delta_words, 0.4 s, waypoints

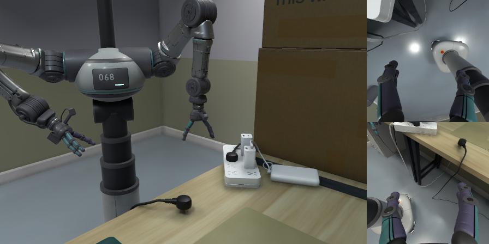R -269 281 737, 80 60 -9, -1 -13 -99, 83, tips 0 -50 96, 8 49 97, -8 49 97. L 46 322 928, 0 100 0, -97 0 -25, 83, tips 0 50 96, 8 -49 97, -8 -49 97. Camera 1152, 0 28 96, 100 1 0

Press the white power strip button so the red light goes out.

R down 1 L right 24 up 7 near 10 tipnear 3 ccw 4 tipright 4 close 8t500492500i500508500m500508500
